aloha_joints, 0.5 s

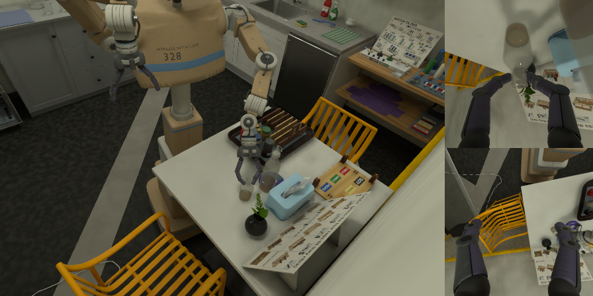R joints 157 29 -132 107 -73 52 65, 337 -280 1406, 0 0 -100, 0 100 0, 126, tips 0 -74 146, 0 74 147. L joints 73 3 -101 51 -30 -21 14, 612 40 1070, 61 -27 -75, 41 91 0, 21, tips 0 19 146, 0 -18 146. Torso joints 747. Base. Camera 1127 -416 1947, -59 37 -72, 47 88 6
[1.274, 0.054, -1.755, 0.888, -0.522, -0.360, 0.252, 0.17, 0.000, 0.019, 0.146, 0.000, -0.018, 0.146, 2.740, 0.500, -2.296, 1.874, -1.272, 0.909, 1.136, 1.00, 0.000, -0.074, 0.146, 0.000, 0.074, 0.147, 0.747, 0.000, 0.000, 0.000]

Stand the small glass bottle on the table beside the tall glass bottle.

[1.260, 0.044, -1.761, 0.861, -0.503, -0.351, 0.240, 0.05, 0.000, 0.006, 0.141, 0.000, 0.000, 0.139, 2.740, 0.499, -2.296, 1.873, -1.272, 0.909, 1.136, 1.00, 0.000, -0.074, 0.146, 0.000, 0.074, 0.147, 0.747, 0.000, 0.000, 0.000]
